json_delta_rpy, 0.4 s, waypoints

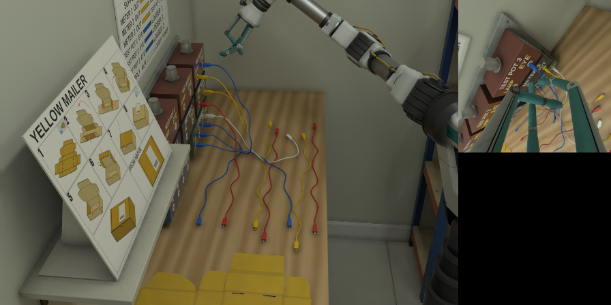R 477 -808 311, 59 -18 -79, -75 23 -62, 35, tips 0 53 154, 7 10 198, -5 -4 197. Base. Camera 891 945 1038, -20 -82 -53, -97 25 -3

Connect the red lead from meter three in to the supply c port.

{"arm": {"position": {"x": -16.3, "y": 30.9, "z": -1.7}, "rotation": {"roll": 0.2, "pitch": 0.1, "yaw": 5.5}, "grip": 0.21, "thumb": {"thumb_x": 0.0, "thumb_y": 0.4, "thumb_z": 0.3}, "index": {"index_x": 1.4, "index_y": -3.3, "index_z": 0.7}, "middle": {"middle_x": -3.8, "middle_y": 8.3, "middle_z": 2.1}}, "base": {"forward": -0.1, "left": 0.5, "turn_left": 0.0}}
